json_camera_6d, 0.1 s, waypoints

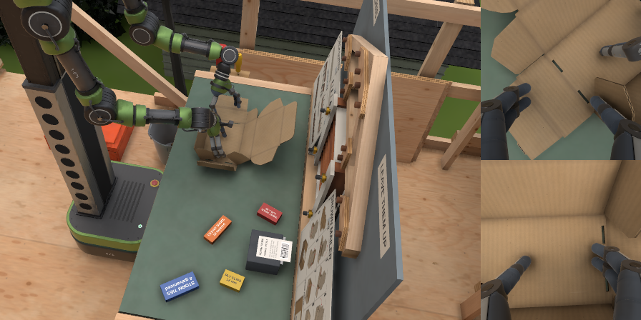R -72 -63 1832, 29 63 72, -10 77 -63, 92, tips 0 -55 146, 12 54 147, -12 54 147. L -58 -215 1917, 19 76 62, -80 48 -35, 90, tips 0 54 146, 12 -53 147, -12 -54 146. Base. Camera 1472, 6 -60 -80
{"right": {"position": [-0.072, -0.063, 1.832], "rotation": [0.951, -0.112, -0.288, -0.100, 0.770, -0.630], "gripper": 0.092, "thumb": [0.000, -0.055, 0.146], "index": [0.012, 0.054, 0.147], "middle": [-0.012, 0.054, 0.147]}, "left": {"position": [-0.058, -0.215, 1.917], "rotation": [0.565, 0.433, -0.702, -0.804, 0.480, -0.350], "gripper": 0.090, "thumb": [0.000, 0.054, 0.146], "index": [0.012, -0.053, 0.147], "middle": [-0.012, -0.054, 0.146]}, "base": [0.000, 0.000, 0.000]}

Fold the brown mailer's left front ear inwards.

{"right": {"position": [-0.074, -0.056, 1.839], "rotation": [0.953, -0.107, -0.283, -0.102, 0.768, -0.633], "gripper": 0.092, "thumb": [0.000, -0.055, 0.146], "index": [0.012, 0.054, 0.147], "middle": [-0.012, 0.051, 0.148]}, "left": {"position": [-0.094, -0.191, 1.908], "rotation": [0.804, 0.525, -0.279, -0.579, 0.585, -0.568], "gripper": 0.092, "thumb": [0.000, 0.055, 0.146], "index": [0.012, -0.054, 0.147], "middle": [-0.012, -0.054, 0.147]}, "base": [0.000, 0.000, 0.000]}
